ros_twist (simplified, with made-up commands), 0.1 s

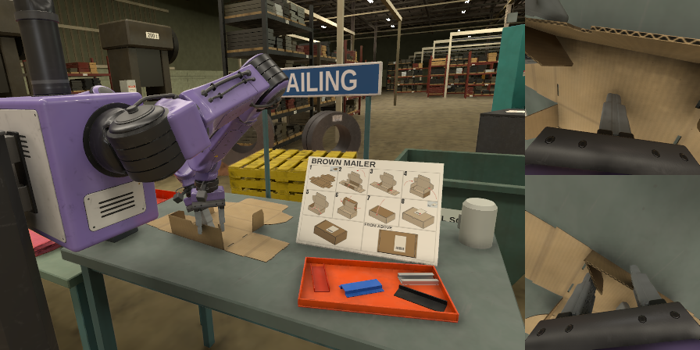R 405 -13 62, 0 0 -100, -72 70 0, 56. L 481 72 14, 1 -42 -91, -1 91 -42, 0. Base. Camera -247 -694 476, 78 57 -27, 58 -81 -4

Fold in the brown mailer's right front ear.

right_twist: {linear: {x: 0.000, y: 0.000, z: 0.000}, angular: {x: 0.00, y: 0.00, z: 0.00}}
right_gripper: {position: 0.046}
left_twist: {linear: {x: 0.000, y: 0.000, z: 0.000}, angular: {x: 0.00, y: 0.00, z: 0.00}}
left_gripper: {position: 0.000}
cmd_vel: {linear: {x: 0.000, y: 0.000}, angular: {z: 0.00}}
